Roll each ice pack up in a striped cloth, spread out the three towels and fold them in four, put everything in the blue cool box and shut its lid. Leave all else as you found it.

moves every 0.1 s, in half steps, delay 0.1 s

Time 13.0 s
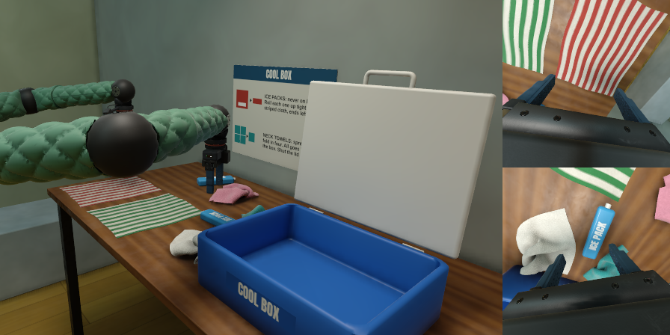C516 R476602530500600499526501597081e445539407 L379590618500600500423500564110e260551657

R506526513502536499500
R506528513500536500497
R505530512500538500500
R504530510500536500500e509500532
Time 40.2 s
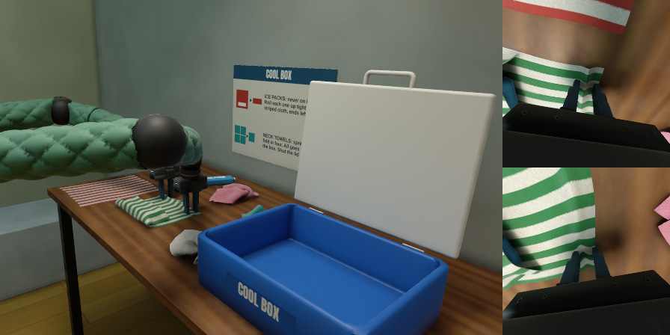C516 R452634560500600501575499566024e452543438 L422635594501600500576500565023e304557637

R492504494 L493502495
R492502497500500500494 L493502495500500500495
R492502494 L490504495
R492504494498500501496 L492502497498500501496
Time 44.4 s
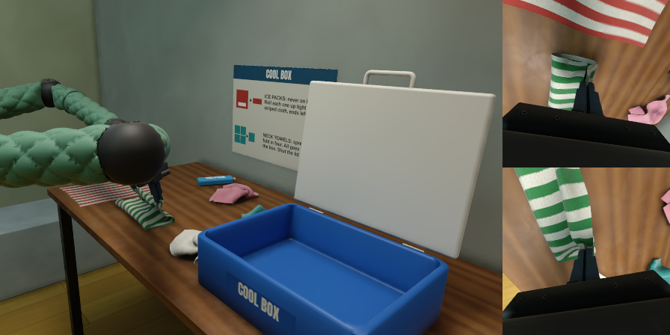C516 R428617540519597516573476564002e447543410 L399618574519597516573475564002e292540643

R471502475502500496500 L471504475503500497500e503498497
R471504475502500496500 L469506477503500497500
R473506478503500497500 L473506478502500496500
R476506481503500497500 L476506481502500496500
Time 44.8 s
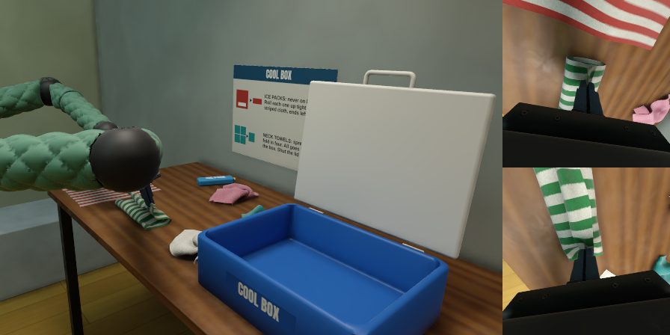C516 R422619535521596518573472563002e446545406 L393619568521596519572472563002e291539642

R477510483 L477510483
R478512484 L480512483502500499500
R481514484500500497500 L481514484
R483514486 L481514484502500499500
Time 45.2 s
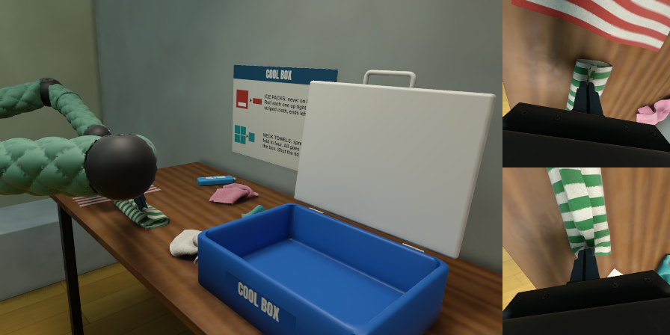C516 R418621531522596519572471563002e445548403 L388622565523595520572470563002e291540643

R484514488e501504502 L484514490
R488512489e502502499 L488514492
R491512492e501504504 L489514494
R492514494e503506503 L489514494
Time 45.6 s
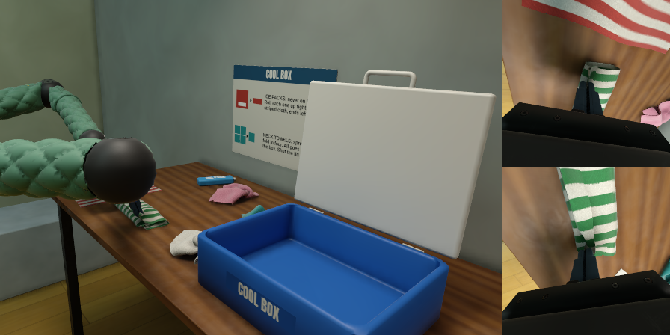C516 R415625528523595519572470563002e445549402 L386625562523595520571469563002e292541643

R493510495 L492510497
R495506497 L496506498
hold
hold
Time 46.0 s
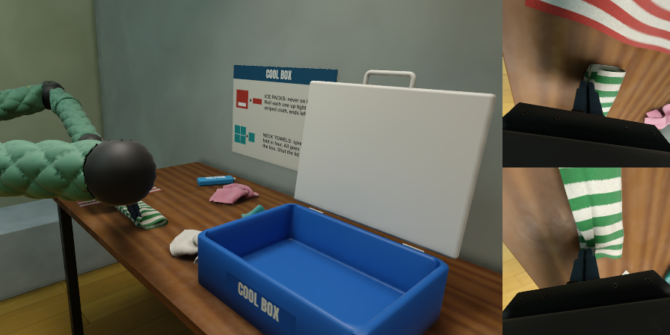C516 R414628528523595519572470563002e445550402 L385628561523595520572469563002e292543643

L497498500
hold
R497498500
R497502500 L496500498
R496504498 L493502498
R495508494501500502500 L490506495500500503500
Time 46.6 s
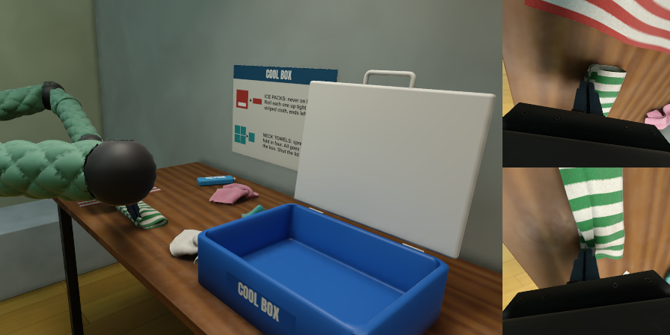C516 R414628528523595519572470563002e445550402 L385628561523595520572469563002e293543643

R489508491500500503510 L488508495498500504510
R487508488498500504508 L487508491497500505507
R485506489494500505513 L484506490494500505513
R484502488492500507500 L484502488492500507500
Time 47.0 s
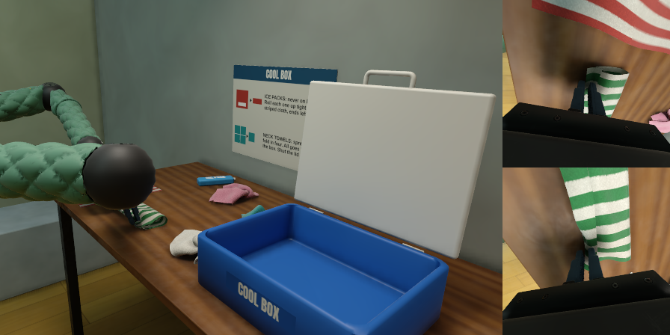C516 R412630526521596519573472563011e445551401 L383630560521596519572472563012e293545643

R482498489492500507510 L484500488494500508511
R484496488495500507500 L483498486494500508500
R484496488495500507504 L483496486494500508504
R484496488495500507500 L484494488494500505500
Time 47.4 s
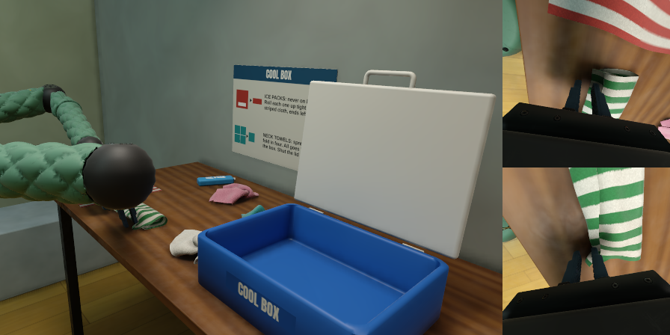C516 R409631523516598514574478564020e445551401 L380631557516598514574479564020e293546643

R482496489492500507500 L484494488494500505500
R485494489494500505500 L485496489495500504500
R489494494495500504500 L488496492497500505500e504504499
R493496495 Le504500499
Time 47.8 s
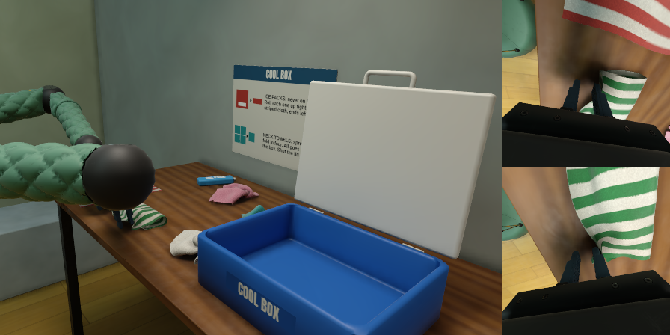C516 R407631521512599510575484565024e445551401 L377631555512599510574485565024e292547644

R496498498500500500503 L496496498500500500503
R497498500500500500503
R497496500 L497498500
hold
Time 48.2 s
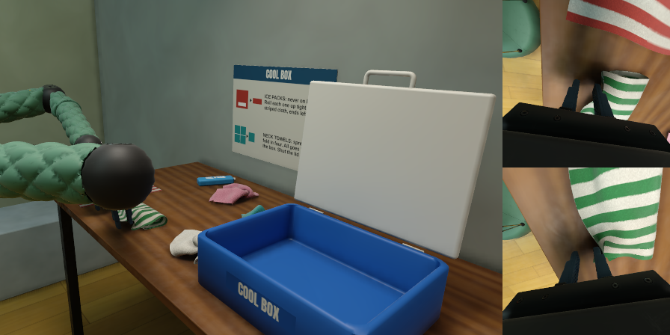C516 R406631520511599509575486565027e445551401 L376630554511599510575486565027e292547643

hold
hold
R492496494497500503500 L493496495497500503500
R487496488495500507500 L488496489492500507500
R484492488492500509500 L482492489491500511500
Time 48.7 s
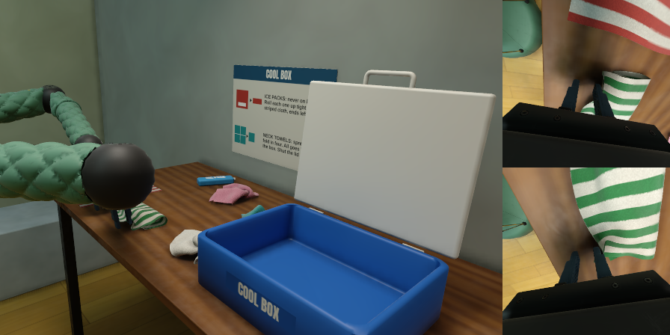C516 R405630520509599508575488565027e445551401 L376630554509599508575488565027e292547643

R484486490489500512508 L481486490489500512503
R489472496491498511500e502482514 L483472499492500509503
R494458505494498505516 L485460510494500505505
R499450511497500503500 L485450516497500503500
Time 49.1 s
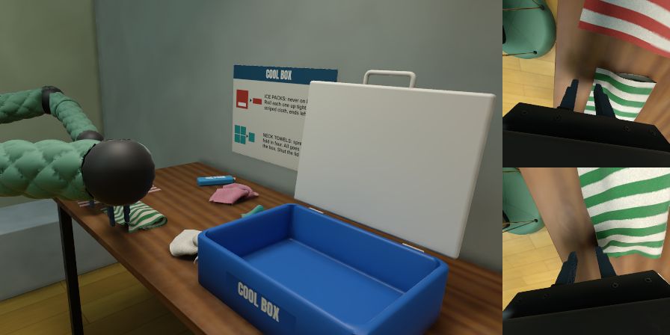C516 R403627518502600502575497566043e444549401 L373627553502600502575497566032e290548645

R502450517497500503504 L483446520497500503500e474476509
R503466519 L481458521
R501484520498500501504 L478472524498500501500
R503494521 L475480529
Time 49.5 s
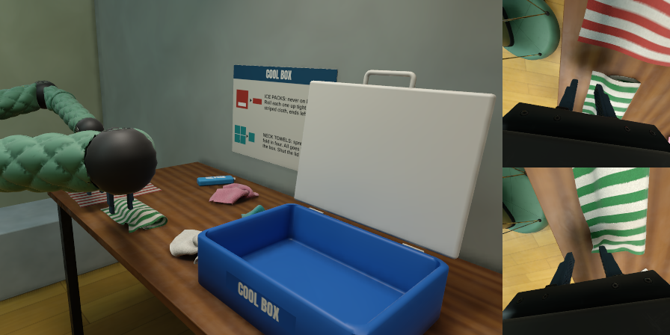C516 R404619522500600500575499566051e445545404 L369618557500600500575500566032e284543647

R503496521500500500503 L471482531500500500503
R501496523 L466484534
R501494523500500500503 L462484538
R501494526 L457486542
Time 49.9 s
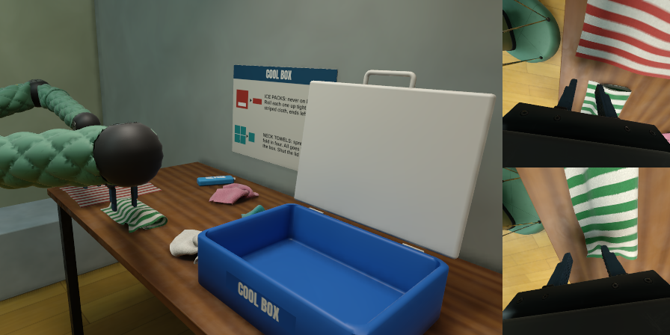C516 R405618527500600500575500566057e446543409 L363614564500600500575500566035e275542651

R504496529500500500504e507486536 L454488545e442500521
R504496529e509484537 L453488549e436500518
R504496529502500499503 L447488551e429504519
R503496531 L444490554500500500503e424508519
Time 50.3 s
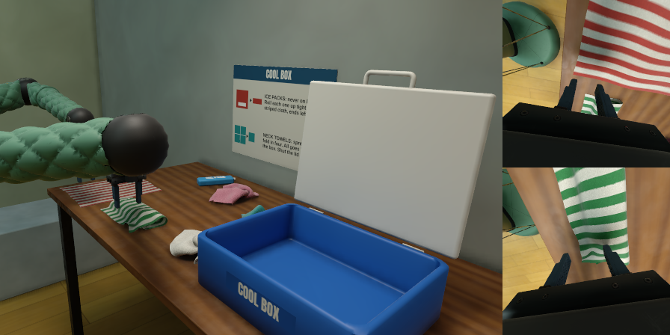C516 R406618533500600500575500566064e448540415 L354612574500600500575500566035e261541655

R503496534500500500504 L439490558e417508517
R503496534 L437492562e410506515
R503498534500500500503 L433492563e404510512
R503496537 L429492567e399514508
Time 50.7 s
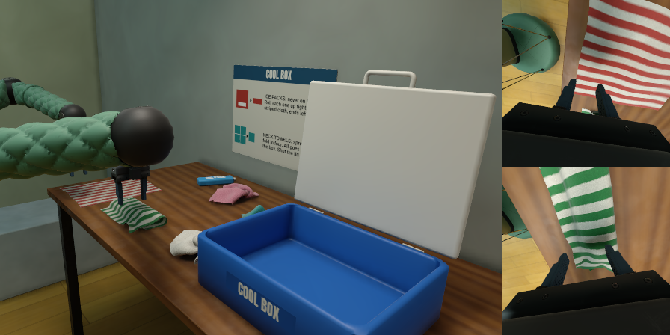C516 R407618540500600500575500566071e449538423 L341611587500600500575500566038e242541659

R504496539502500499503 L426492570e389514506
R503496540 L422494575e387516500
R504498541 L421496577501500502503e385518496
R503496534 L433498563e407516493
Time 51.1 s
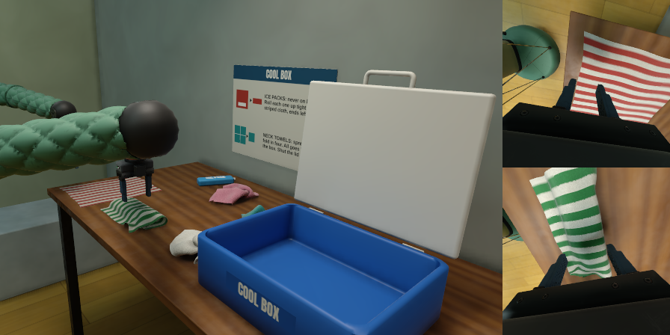C516 R408618548500600500575500566074e450536431 L326610602500600500575500566038e218543660

R503498524 L451498545e434514494
L473498524e468510496
R500498503500500500503
L499498498
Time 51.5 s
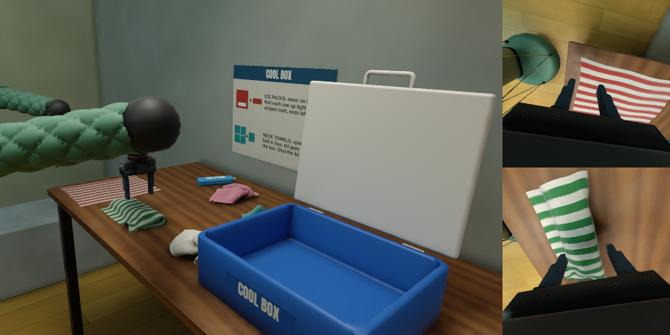C516 R409618553500600500575500566074e450535436 L317610611500600500575500566041e201546659

L499496498500500500500
R499496498
hold
L499498498
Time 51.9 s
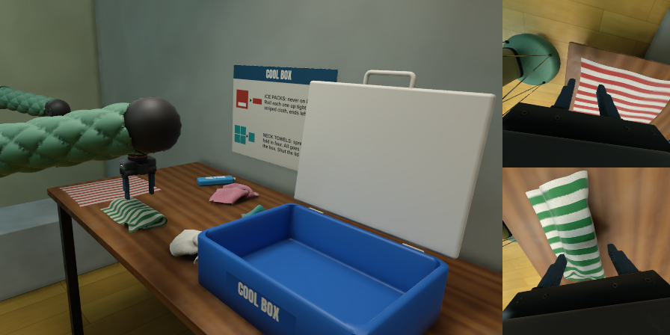C516 R409618553500600500575500566077e450535436 L317610611500600500575500566041e201546659

hold
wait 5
R500496497
hold
hold
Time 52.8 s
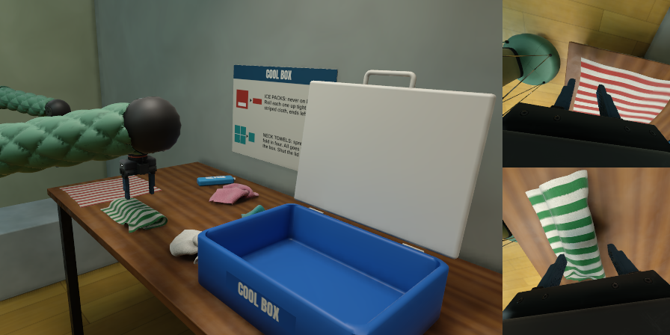C516 R409618553500600500575500566077e450535436 L317610611500600500575500566041e201546659

R497498500
R497502500
R496508498
R497518497
R497526497
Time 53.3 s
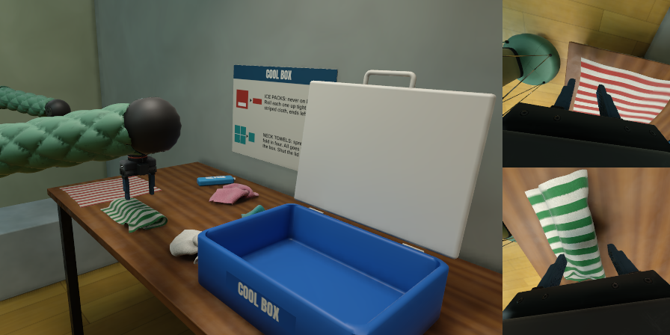C516 R409619553500600500575500566077e450536436 L317610611500600500575500566041e201546659

R496532498500502500500
R496534498
R497532500e503508521
R496532498
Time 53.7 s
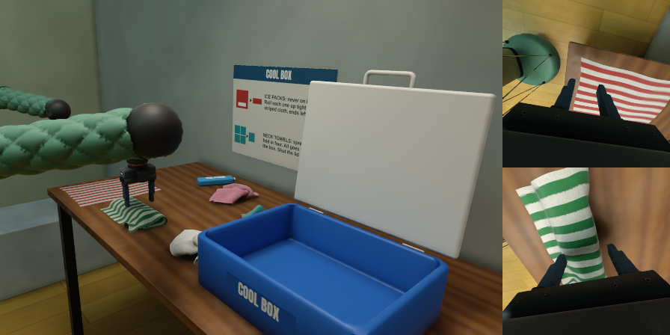C516 R409625552500600500576500566077e451539437 L317610611500600500575500566041e201546659

R496528498
R497524497
R499514498
hold
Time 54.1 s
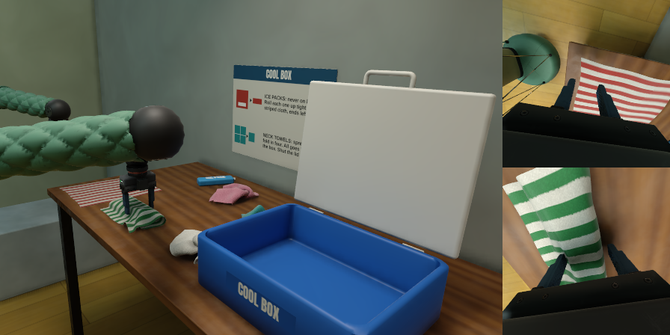C516 R408632552500600500576500566077e452540439 L317610611500600500575500566041e201546659

hold
hold
R499496498500500500460
R499496498500500500460
R499498498500500500460
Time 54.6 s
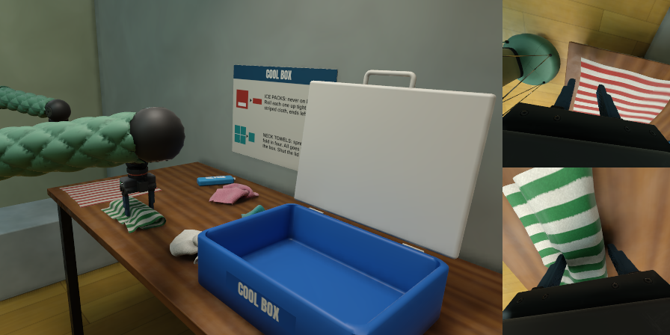C516 R409633552500600500576500566077e452541439 L317610611500600500575500566041e201546659

R499498498500500500460
R499498498500500500490
R497496500500500500490
R497496500500500500490
hold
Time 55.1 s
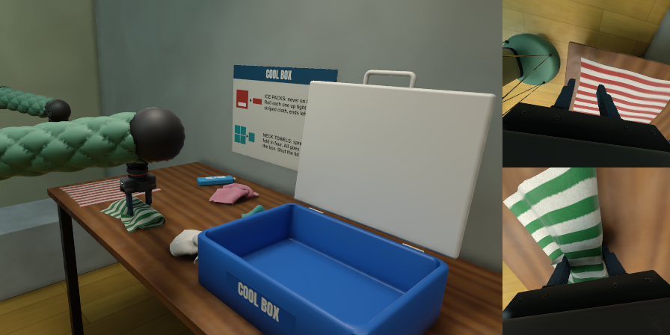C516 R408633552500600500576500566054e452541439 L317610611500600500575500566041e201546659

R499496498
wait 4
R499486498
R500476500
R503464497502500499500
R506458495
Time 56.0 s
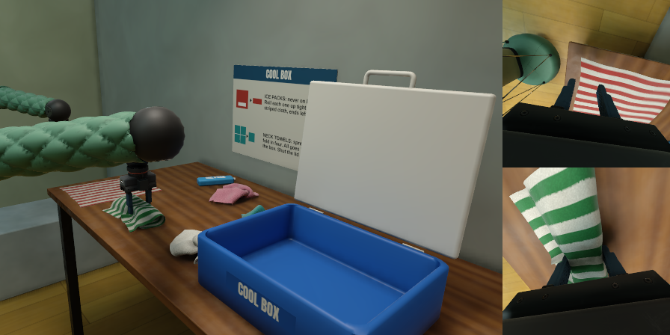C516 R409631552499600500576500566054e452540439 L317610611500600500575500566041e201546659

R508458493
R506464492e496486498
R508470488499500498500
R512470484
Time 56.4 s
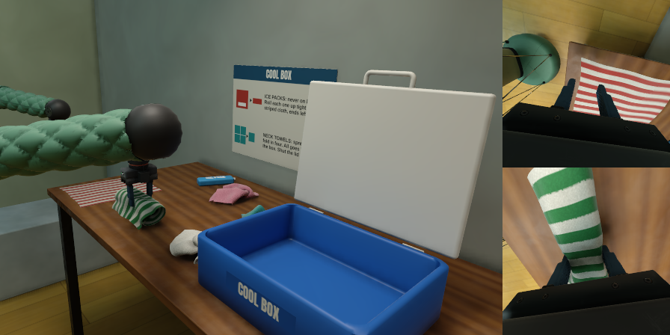C516 R410624551500600500576500565054e451538435 L317610611500600500575500566041e201546659

R517474477
R520476472
R522480468
R525482465
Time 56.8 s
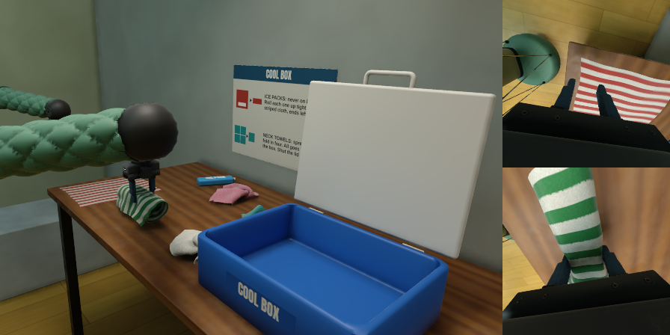C516 R414619547500600500576500565054e450538428 L317610611500600500575500566041e201546659

R521488469
R516492476
R508494488
hold
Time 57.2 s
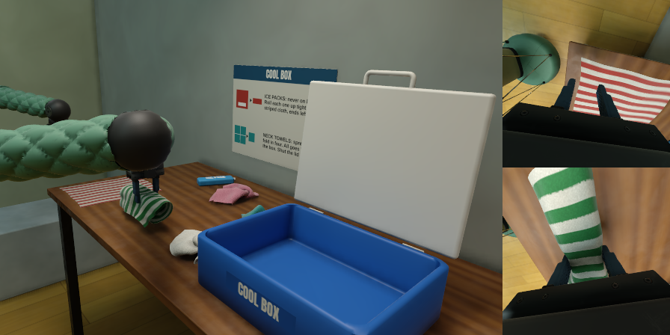C516 R419617540500600500576500565054e449540420 L317610610500600500575500566041e201546659

hold
hold
hold
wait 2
R497504500e504498510
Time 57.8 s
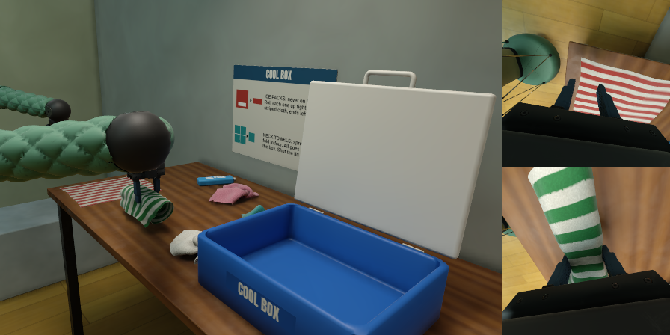C516 R419617540500600500576500565054e448540419 L317610611500600500575500566041e201546659

R497512500e503498513
R496520498500498500500e503502516
R495526497
R493524495
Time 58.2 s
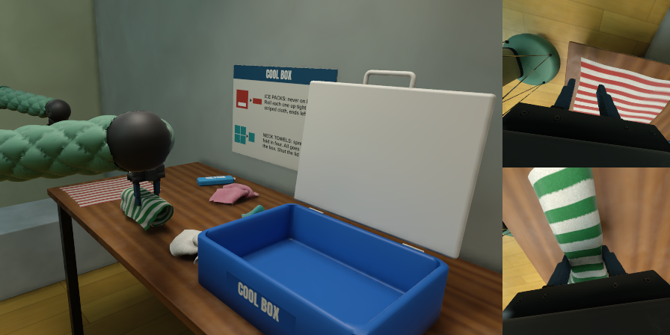C516 R419620540500600500575500566054e449540419 L317610611500600500575500566041e201546659

R493518495
R489514494
R487510491
R484506488
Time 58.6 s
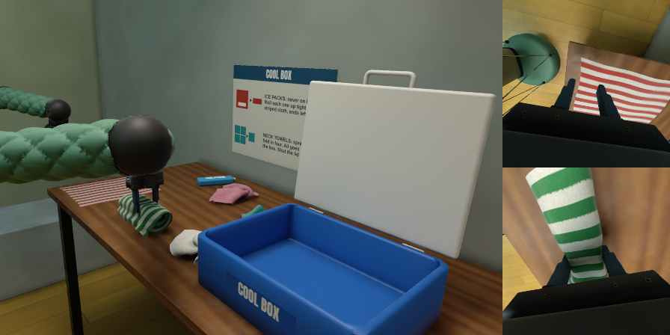C516 R418625539500600500575500566054e449542420 L318610611500600500575500566041e201546659

R480506483
R479506481
R479504481
R480504483
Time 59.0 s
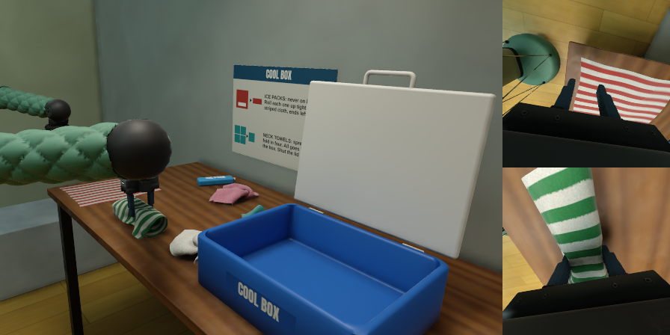C516 R415627536500600500575500566054e449544418 L317610611500600500575500566041e201546659

R481504484
R480504486e501500504
R478504484e501498502
R480502483e500502503
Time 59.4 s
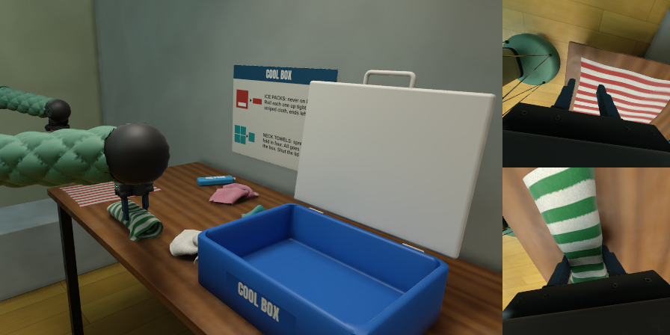C516 R411629532500600500575500566054e448545416 L317610611500600500575500566041e201546659

R480502483e500504503
R481502484e502506499
R483502486e501504502
R483500486e501502502
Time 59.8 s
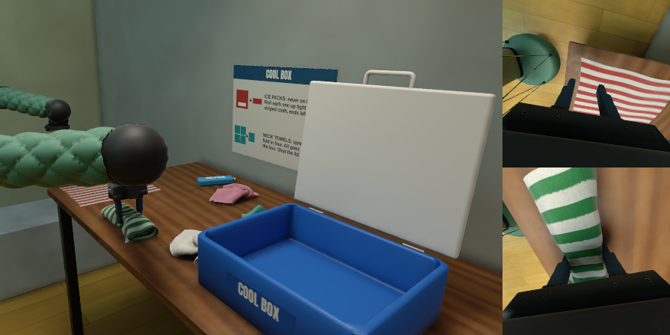C516 R407631529500600500575500566054e448546414 L317610611500600500575500566041e201546659

R483500486e502502499
R483500486e502504499
R484502488e501504504
R487502491e502502506
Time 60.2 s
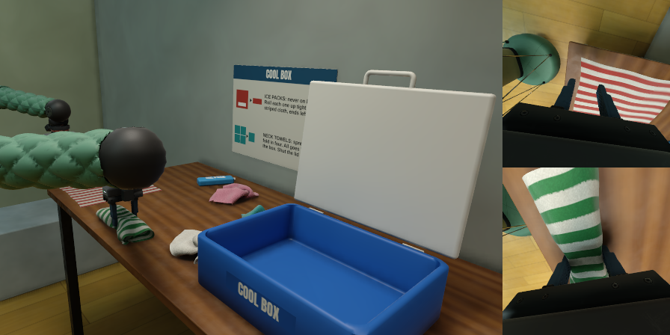C516 R404631526500600500575500566054e448547412 L317610611500600500575500566041e201546659

R489500494e502500509
R493498495
hold
hold
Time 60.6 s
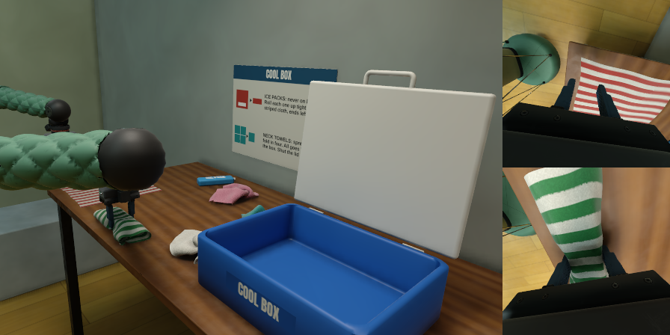C516 R402632525501600500575499566054e448547411 L317610611500600500575500566041e201546659

hold
R497498500500500500524
hold
hold
hold
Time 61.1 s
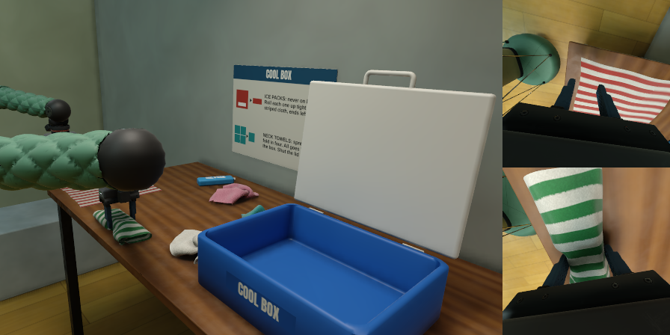C516 R402632525501600500575499566075e448547411 L317610611500600500575500566041e201546659

hold
hold
R499488498
R499476498
R500462500
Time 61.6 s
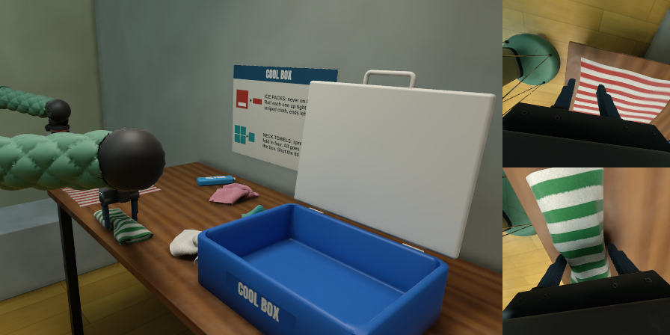C516 R402631525500600500575500566078e447547411 L317610611500600500575500566041e201546659

R500456500
R498456501500502503500
R500460503498500501500
R504468507500494500500e500482513
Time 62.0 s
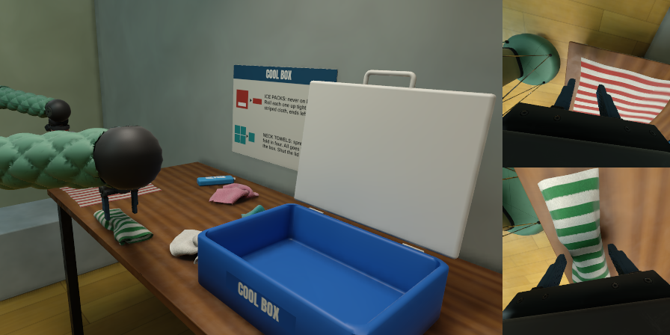C516 R402623525500600500575500566078e447545409 L317610610500600500575500566041e201546659

R506474513500486500500
R514476528500480500500
R521476543500478500500
R528478557500478500500
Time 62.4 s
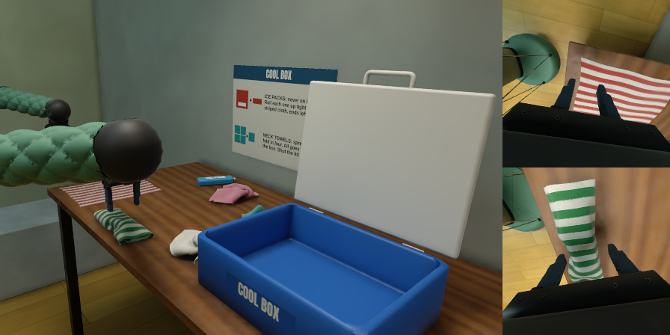C516 R404618528499600500569500572078e447542411 L317610610500600500575500566041e201546659

R533478569500478500500e512474569
R538480578502478499500e510470579
R544480584502478499500
R547482591502478499500
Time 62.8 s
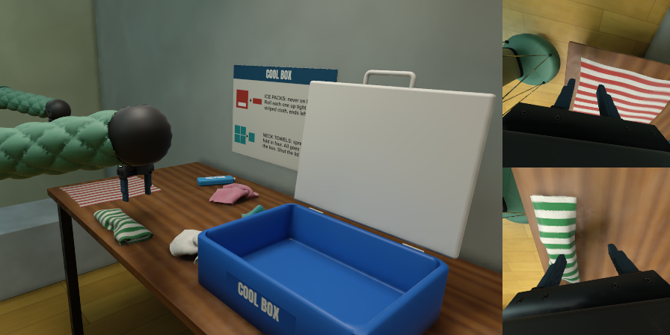C516 R412614542499600500557500583078e449537423 L318610611500600500575500566041e201546659

R548484596500478500500
R550486597500480500500e506488595
R550488597502480499500e502486597
R549490593502478499500e500494592
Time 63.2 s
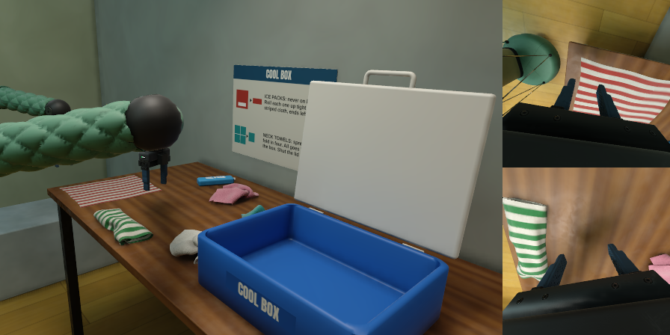C516 R423611562499600499543501590078e450534441 L317610611500600500575500566041e201546659

R546492590502478499500e499502591
R545494585502478499500e496504590
R544496581502478499500e494504587
R545498583502478499500
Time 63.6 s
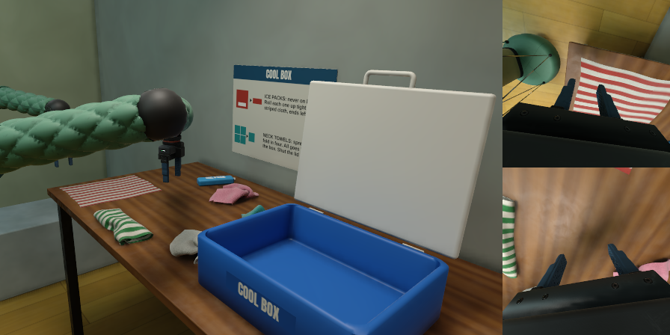C516 R433610582499600500528501596078e450532458 L317610611500600500575500566041e201546659

R546500587502478499497
R547502591502478499500
R549504593502478499500e481518604
R551506596502478499500
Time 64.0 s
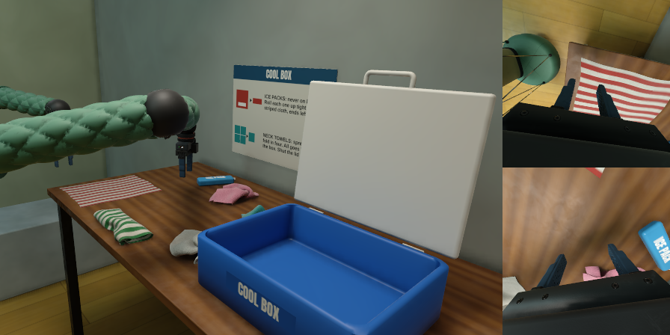C516 R443611600499600499512501599077e448534475 L317610611500600500575500566041e201546659

R550506594503478497500
R550510592502478499500
R548510588502478499500
R544512581500478497500
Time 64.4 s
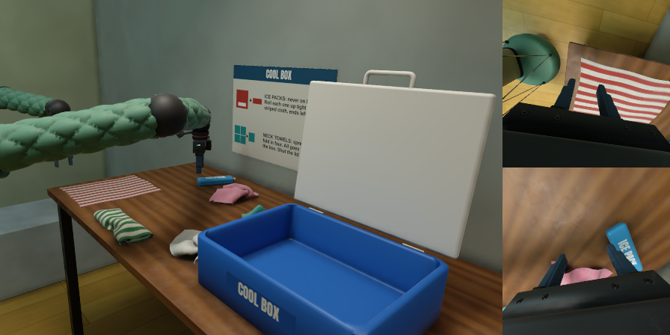C516 R454613621499600500495500600075e443539495 L317610611500600500575500566041e201545659

R540512574502478496500
R534514558502478499500e458532586
R528514545502478499500e462534578
R519514531502480499500
